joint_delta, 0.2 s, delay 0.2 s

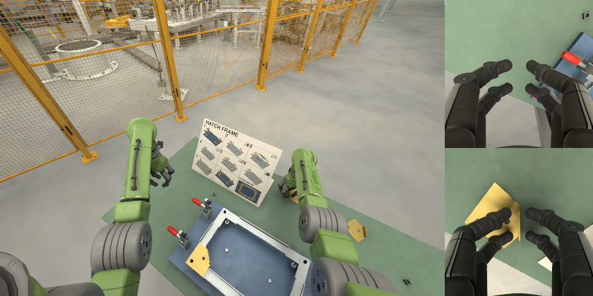R joints 10 33 20 32 32 -102 -80, 623 -291 880, 0 0 -100, -21 98 0, 18, tips 19 -17 147, 18 17 146, -18 17 146, -18 -16 146. L joints 10 -7 87 33 59 -147 137, 522 274 1076, -1 0 -100, -5 -100 0, 17, tips 18 17 146, 18 -17 146, -18 -16 146, -18 17 146. Torso joints 824. Base. Camera 116 5 1674, 71 5 -70, 6 -100 0

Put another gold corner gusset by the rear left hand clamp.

R500497503502501497501490t500506500i500496500m500494500r500504500 L500500500500500500500501t500501500i500499500m500499500r500500500 B500500500
